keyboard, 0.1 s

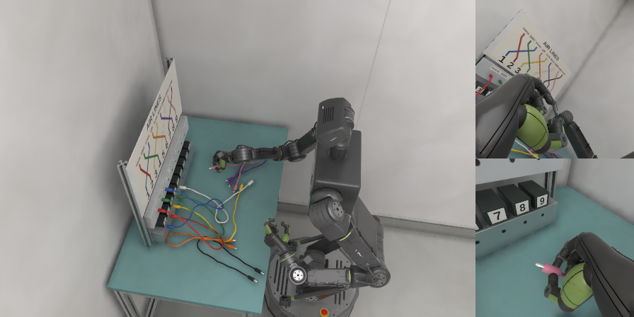R -135 1690 1348, -44 88 -18, -36 1 93, 3, tips 18 33 106, 18 56 109, 7 45 63, -10 42 56, -22 42 51. L 132 1497 937, 10 -9 99, 87 49 -5, 17, tips 17 -25 106, 17 -69 108, 6 -44 75, -10 -40 66, -21 -39 59. Base. Camera 1746, -1 77 64, 100 2 0

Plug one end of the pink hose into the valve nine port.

R> d3 r7 w3 k2 q1 j1 x3
